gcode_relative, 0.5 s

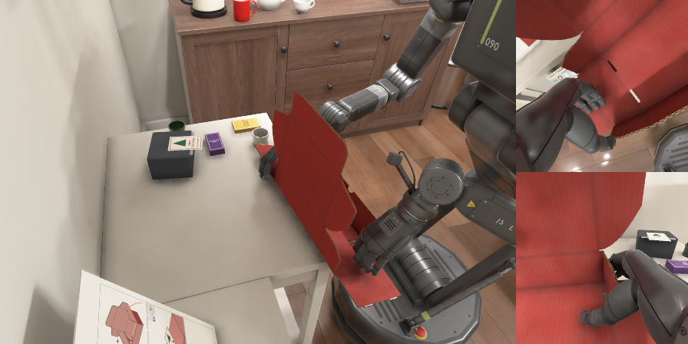R 496 -89 819, 41 60 -69, 91 -23 35, 79, tips 22 0 124, 21 95 126, 4 95 125, -12 95 122, -26 99 105. L 368 165 802, -20 -6 -98, -97 -10 21, 53, tips 11 -9 124, 21 -78 125, 4 -78 125, -12 -78 121, -28 -81 109. Base. Camera 736 518 1444, -20 -71 -68, -96 27 0

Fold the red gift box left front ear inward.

T1 G91 G1 X0.8 Y0.3 Z-0.5 A0.0 B0.0 C0.0 S86.5
T1 M100 (thumb) -6.8 -0.7 -1.4
T1 M100 (little) 0.1 -2.1 1.3
T2 G91 G1 X1.1 Y0.4 Z-0.2 A0.0 B0.0 C0.0 S30.5
T2 M100 (thumb) 2.6 -4.9 -1.1
